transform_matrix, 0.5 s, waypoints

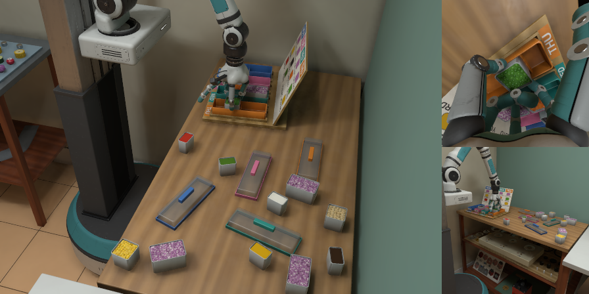R 482 -11 68, 0 0 -100, -15 99 0, 53, tips 0 -38 148, 110 -36 130, 19 27 147, -19 27 147, 20 7 94. Base. Camera 823 -1297 954, -22 74 -64, 95 30 2
matrix: -0.988 -0.154 0.004 0.482 -0.154 0.988 -0.001 -0.011 -0.004 -0.001 -1.000 0.068; gripper: 0.053; thumb: 0.000 -0.038 0.148; index: 0.110 -0.036 0.130; middle: 0.019 0.027 0.147; ring: -0.019 0.027 0.147; little: 0.020 0.007 0.094
base: 0.000 0.000 0.000

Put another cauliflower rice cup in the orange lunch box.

matrix: -0.988 -0.155 0.004 0.482 -0.155 0.988 -0.002 -0.010 -0.003 -0.003 -1.000 0.066; gripper: 0.074; thumb: 0.000 -0.046 0.147; index: 0.112 -0.037 0.128; middle: 0.025 0.036 0.147; ring: -0.025 0.036 0.147; little: 0.020 0.007 0.093
